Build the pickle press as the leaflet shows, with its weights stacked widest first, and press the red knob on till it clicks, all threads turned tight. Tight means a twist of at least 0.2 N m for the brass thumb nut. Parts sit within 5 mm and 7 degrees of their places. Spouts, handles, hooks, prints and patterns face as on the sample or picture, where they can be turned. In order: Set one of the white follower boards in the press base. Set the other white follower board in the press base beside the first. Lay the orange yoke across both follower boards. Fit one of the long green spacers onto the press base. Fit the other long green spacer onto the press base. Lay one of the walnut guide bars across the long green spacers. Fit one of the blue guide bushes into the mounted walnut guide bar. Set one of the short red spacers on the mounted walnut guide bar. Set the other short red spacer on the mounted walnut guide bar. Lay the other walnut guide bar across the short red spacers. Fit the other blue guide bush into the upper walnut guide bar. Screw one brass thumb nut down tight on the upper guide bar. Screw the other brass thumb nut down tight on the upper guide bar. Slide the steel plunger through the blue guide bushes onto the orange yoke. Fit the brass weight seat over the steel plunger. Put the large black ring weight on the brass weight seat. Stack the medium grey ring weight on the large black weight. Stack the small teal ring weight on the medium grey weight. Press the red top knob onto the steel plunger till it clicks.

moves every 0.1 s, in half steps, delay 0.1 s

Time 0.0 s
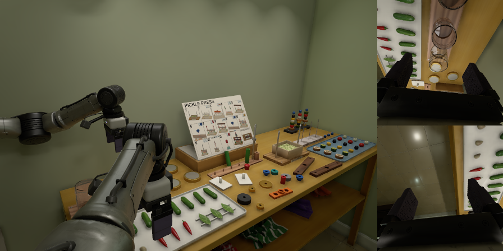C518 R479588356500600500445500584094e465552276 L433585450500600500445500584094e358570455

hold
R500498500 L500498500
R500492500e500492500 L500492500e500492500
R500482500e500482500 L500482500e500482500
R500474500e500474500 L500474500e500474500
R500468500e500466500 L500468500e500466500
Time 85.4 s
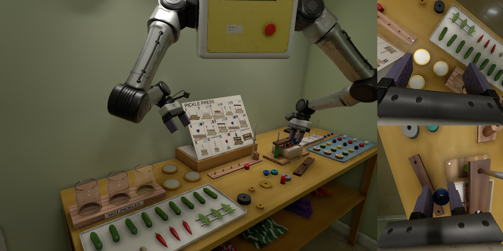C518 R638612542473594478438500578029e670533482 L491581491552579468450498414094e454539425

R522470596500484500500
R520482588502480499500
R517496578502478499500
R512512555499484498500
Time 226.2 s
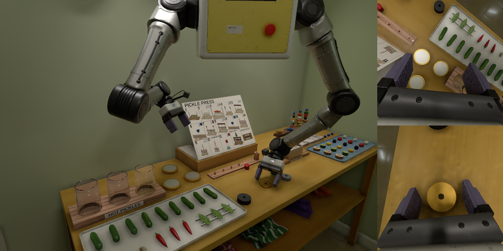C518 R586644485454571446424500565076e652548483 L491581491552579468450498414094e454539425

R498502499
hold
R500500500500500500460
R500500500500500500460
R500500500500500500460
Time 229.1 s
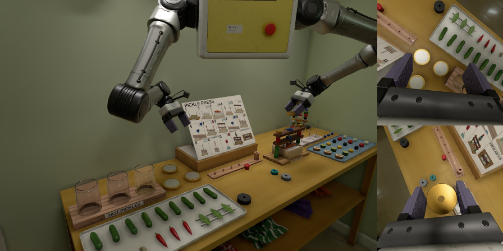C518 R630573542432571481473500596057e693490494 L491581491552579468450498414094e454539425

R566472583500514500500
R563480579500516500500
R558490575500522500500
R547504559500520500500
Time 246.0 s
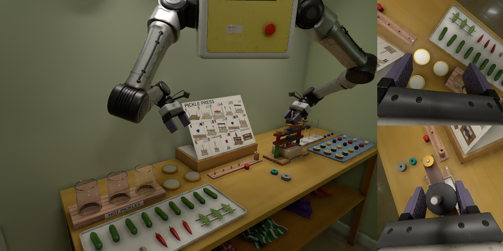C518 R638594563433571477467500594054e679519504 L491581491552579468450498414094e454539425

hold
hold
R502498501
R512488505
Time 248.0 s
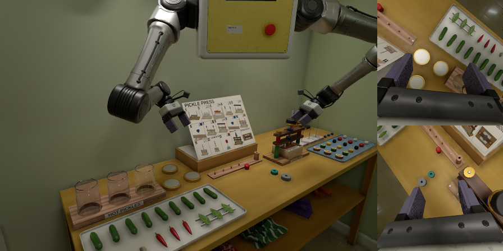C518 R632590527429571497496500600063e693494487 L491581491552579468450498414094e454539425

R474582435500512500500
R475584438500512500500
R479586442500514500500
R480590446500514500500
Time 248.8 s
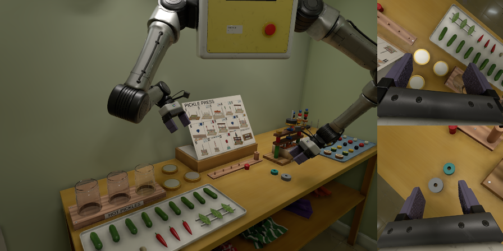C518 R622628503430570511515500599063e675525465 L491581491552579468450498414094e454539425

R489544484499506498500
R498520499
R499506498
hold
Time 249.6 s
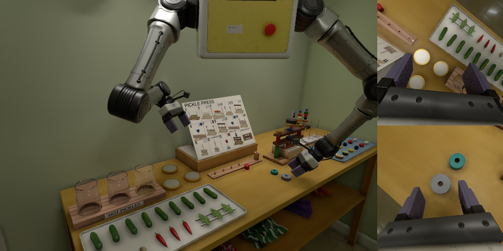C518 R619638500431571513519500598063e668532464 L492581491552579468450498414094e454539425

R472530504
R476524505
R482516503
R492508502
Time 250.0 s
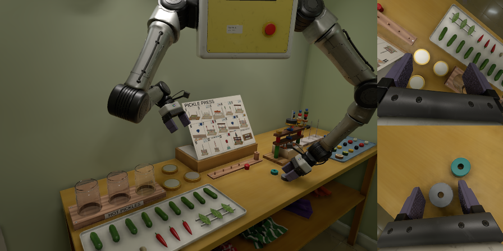C518 R614643501430571513519500598063e664537465 L491581491552579468450498414094e454539425

hold
hold
R502500499500500500460
R500500500500500500460
R500500500500500500460
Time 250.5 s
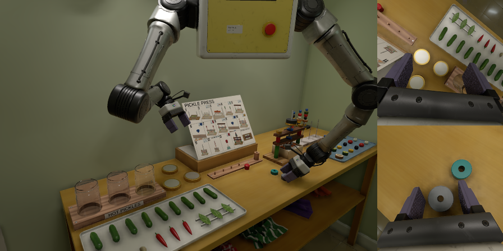C518 R613645501431571513519500598063e663538465 L491581491552579468450498414094e454539425

hold
R500500500500500500460
R500500500500500500460
R500496500500500500490
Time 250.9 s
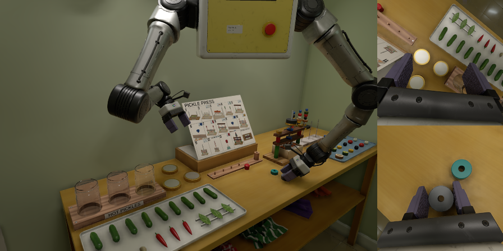C518 R613645501431571513519500598045e663538465 L491581491552579468450498414094e454539425

R501482502500500500490
R504462505500500500490
R511438517500498500500
R519418530500494500500
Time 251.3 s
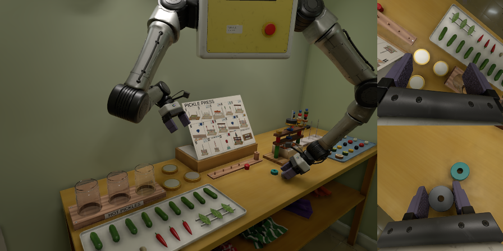C518 R613639502431571513519500598045e669532466 L491581491552579468450498414094e454539425

R523406541501492502500
R523402543501492502500e565424550
R521402544501492502500
R524402545500492500500
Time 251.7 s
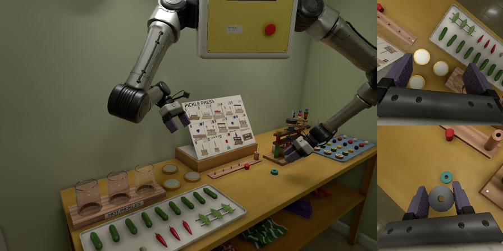C518 R618618511430571509513500599045e684515477 L491581491552579468450498414094e454539425

R524402545500494500500
R524404547501494502500
R528408552501494502500
R530414558500492500500
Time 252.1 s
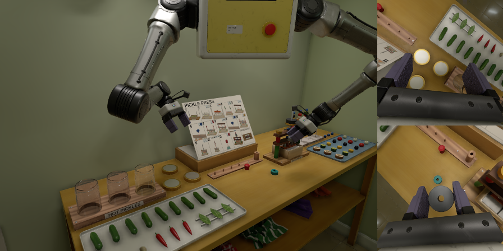C518 R624597521430571506508500600045e692496486 L491581491552579468450498414094e454539425

R533418563500492500500
R537424568501492502500
R539432574501492502500
R543440581500492500500
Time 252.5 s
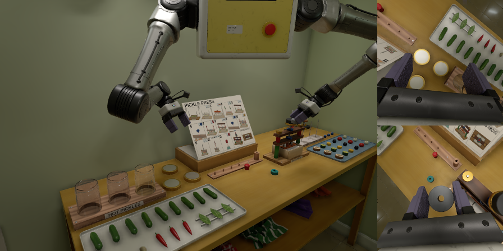C518 R632579535429571501502500600045e695483492 L491581491552579468450498414094e454539425

R544448585500494500500
R547458588500494500500
R544474585500492500500
R539490576500492500500
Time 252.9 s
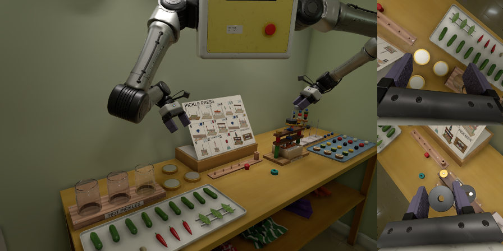C518 R642569554429571497496500600045e694487495 L491581491552579468450498414094e454539425

R529508554
R518520532500498500500
R506518515
hold
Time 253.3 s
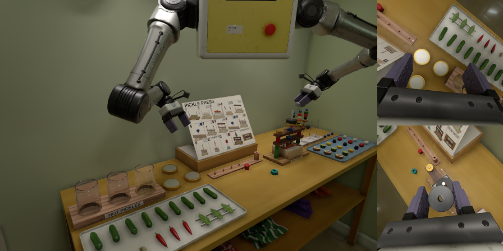C518 R647571565429570495493501600045e691497497 L491581491552579468450498414094e454539425

hold
hold
R487502500
R475506499
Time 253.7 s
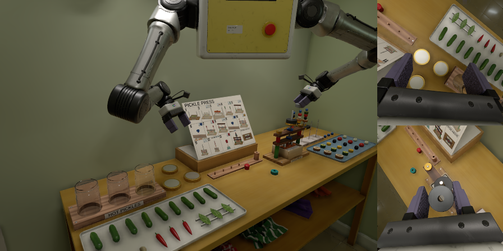C518 R647571565429571495493500600045e691497497 L491581491552579468450498414094e454539425

R466508498
R466508498
R475508499
R487510500
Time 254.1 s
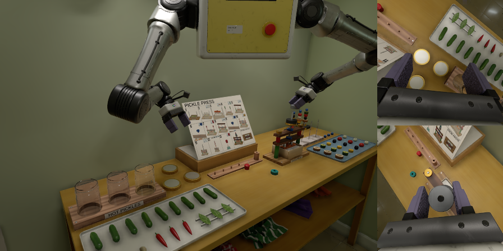C518 R639573564429571495493500600045e690501498 L491581491552579468450498414094e454539425

R496512499
R498512501
R500510500
R500510500
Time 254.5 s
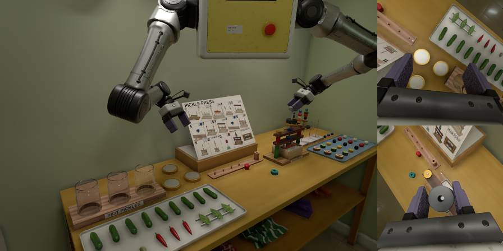C518 R638576564429570495493500600045e689503498 L491581491552579468450498414094e454539425

hold
hold
R502498501
hold
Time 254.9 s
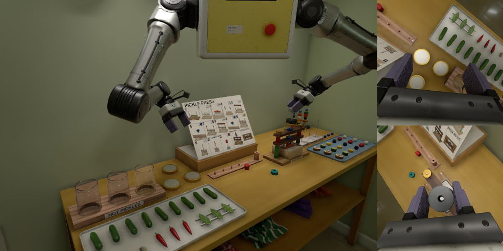C518 R639577564429571495493500600045e689503498 L491581491552579468450498414094e454539425

R500502500
R500516500
R498532499
R498542499
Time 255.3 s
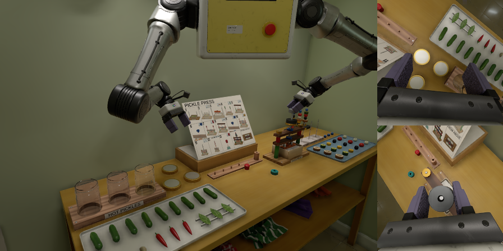C518 R638581564429570495493500600045e688506498 L491581491552579468450498414094e454539425

R498544499
R499534498
R500520500
R502508499
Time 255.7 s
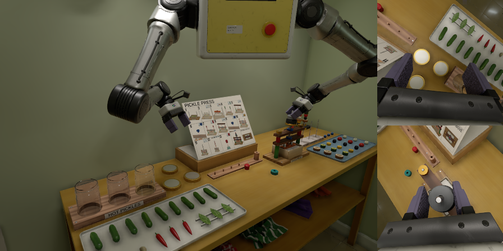C518 R638588564429570495493500600045e685512499 L491581491552579468450498414094e454539425

hold
hold
hold
hold
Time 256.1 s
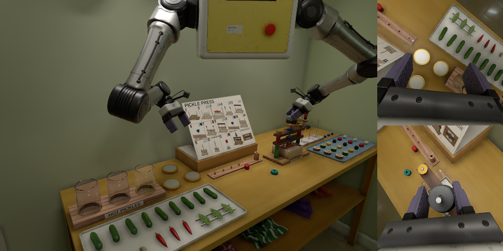C518 R638589564429571495493500600045e685512499 L491581491552579468450498414094e454539425

R500500500500500500511
hold
hold
hold
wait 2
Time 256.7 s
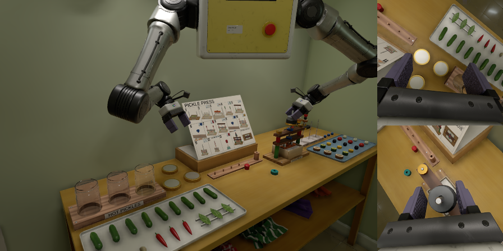C518 R638589564429570495493500600056e685512499 L491581491552579468450498414094e454539425

R502498501
R511488501
R523476501e513474502
R532468503
R534464502500500500497
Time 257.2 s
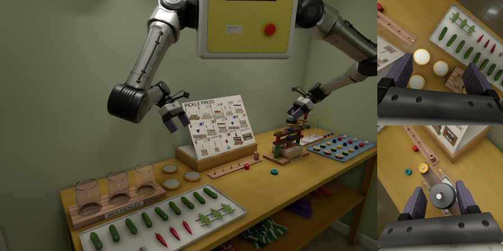C518 R642585564429571495493500600056e687507499 L491581491552579468450498414094e454540425

R526462496500500500497
R513460488499500498497
R489454470501500496500
R467452451501500496500
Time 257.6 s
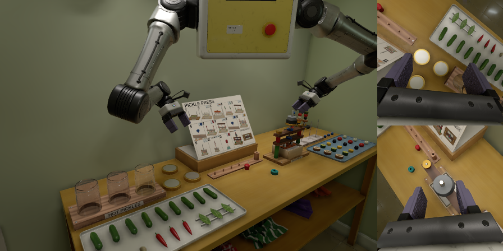C518 R646576562430571495493500600053e691497496 L491581491552579468450498414094e454540425

R452462435500498494500
R441480428500500492500
R440510424500500492500
R443538427502500493500
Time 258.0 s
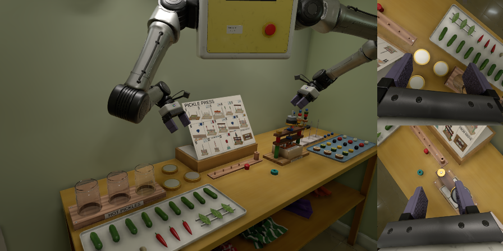C518 R635570548435576495493500600053e695483494 L491581491552579468450498414094e454540425

R450560436502500493500
R456574444500500492500
R461582451500500492500
R466588456500500494500
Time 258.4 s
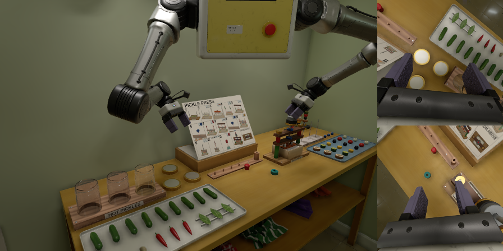C518 R624584534439579496493500600053e693495491 L491581491552579468450498414094e454540425

R469590459500500494500
R470592463500500494500
R473594464500500494500
R475594466502500493500
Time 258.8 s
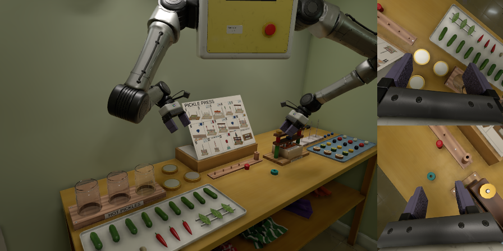C518 R617604526443582496493500600053e686512486 L491581491552579468450498414094e454540425

R476594468502500491500
R476594468500500492500
R476590469500500494500
R479582471500500494500
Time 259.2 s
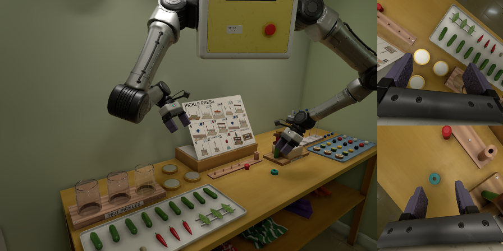C518 R611625518447585496493500600053e676528482 L491581491552579468450498414094e454540425

R483564478
R488542487501500496500
R494520495
hold
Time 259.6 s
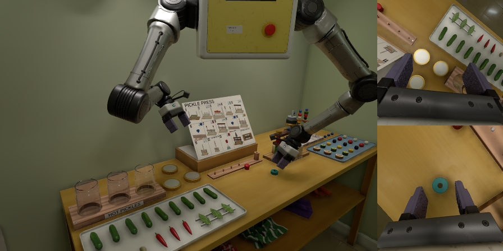C518 R608638514450586496493500600053e669535480 L491581491552579468450498414094e454540425

hold
hold
R496510499
R489520499
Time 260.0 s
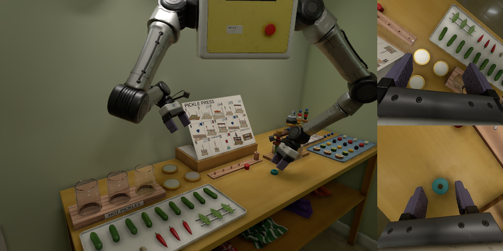C518 R608639514450587496493500600053e669535480 L491581491552579468450498414094e454540425

R483526499
R485528498
R487524498
R491516498
